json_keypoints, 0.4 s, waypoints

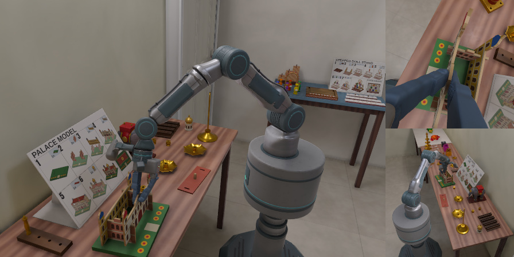R 538 495 127, 2 39 -92, 100 -3 1, 5. Base. Camera 222 1246 778, 16 -89 -43, -98 -19 3
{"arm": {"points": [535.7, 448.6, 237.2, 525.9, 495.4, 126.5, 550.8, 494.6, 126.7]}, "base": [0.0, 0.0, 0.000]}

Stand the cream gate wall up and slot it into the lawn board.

{"arm": {"points": [534.3, 447.1, 205.4, 527.7, 495.0, 95.1, 547.8, 494.4, 95.5]}, "base": [-0.1, 0.0, 0.000]}
